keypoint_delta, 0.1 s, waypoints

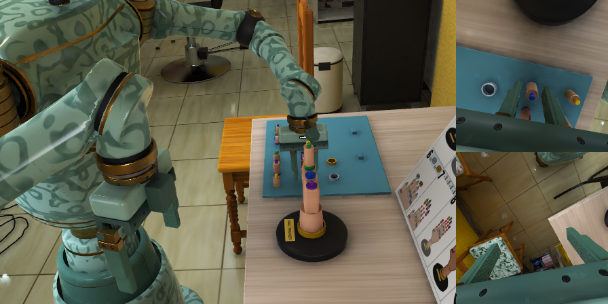R -145 419 464, 0 100 0, 36 0 93, 110. L 114 678 966, 0 99 -17, -100 2 9, 34. Base. Camera 1463, -6 52 85, 99 11 0

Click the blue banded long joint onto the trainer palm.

R500499500 L499500499535500499468501506 B500500500
